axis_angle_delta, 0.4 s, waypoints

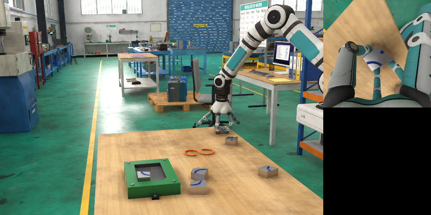R 383 -447 25, 0 -8 -100, -3 100 -8, 53, tips 0 -34 147, 111 -36 131, 20 28 146, -20 28 147, -112 -36 130. Base. Camera 933 1227 520, -14 -97 -21, -99 15 -2

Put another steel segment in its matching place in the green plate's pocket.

position: 0.0 0.0 0.0; gripper: 3.2; thumb: 0.0 1.7 -0.8; index: -0.9 0.3 0.7; middle: -0.9 -1.3 -0.6; ring: 0.9 -1.3 -0.6; little: 0.9 0.3 0.8
base: 0.0 0.0 0.0
